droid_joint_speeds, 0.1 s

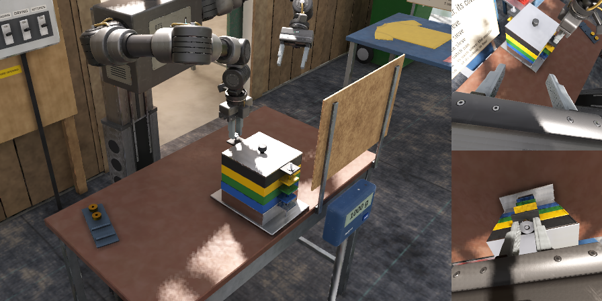R joints 105 6 -111 112 -66 7 25, 435 -55 230, 0 0 -100, 17 98 0, 23. L joints 107 62 -95 122 -49 19 89, 487 209 399, 20 -67 -71, -96 -28 0, 71. Torso joints 830. Base. Camera 1163 -1184 1049, -47 69 -55, 82 57 1

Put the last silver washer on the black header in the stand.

[-0.03, 0.00, -0.01, -0.01, 0.01, -0.03, -0.01, 1.00, 0.00, 0.00, 0.00, 0.00, 0.00, 0.00, 0.00, 0.35, 0.000, 0.000, 0.000, 0.00]
